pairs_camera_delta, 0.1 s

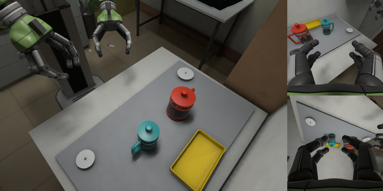R -220 -75 471, 47 65 60, 33 -76 56, 36, tips 18 -26 147, 18 26 146, -18 26 146, -18 -26 146. L -110 -167 610, 15 98 -13, -98 13 -14, 85, tips 18 51 147, 18 -50 147, -18 -50 147, -18 51 147. Base. Camera 600, 4 -59 -81

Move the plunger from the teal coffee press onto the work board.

R: position x=+1 y=+0 z=+0 grip=+1 thumb thumb_x=+0 thumb_y=+0 thumb_z=+0 index index_x=+0 index_y=+0 index_z=+1 middle middle_x=+0 middle_y=+0 middle_z=+1 ring ring_x=+0 ring_y=+0 ring_z=+1 | L: position x=+1 y=+0 z=+0 grip=+1 thumb thumb_x=+0 thumb_y=+0 thumb_z=+0 index index_x=+0 index_y=-1 index_z=+0 middle middle_x=+0 middle_y=-1 middle_z=+0 ring ring_x=+0 ring_y=+1 ring_z=+0 | base forward=+47 left=-5 turn_left=+2.2
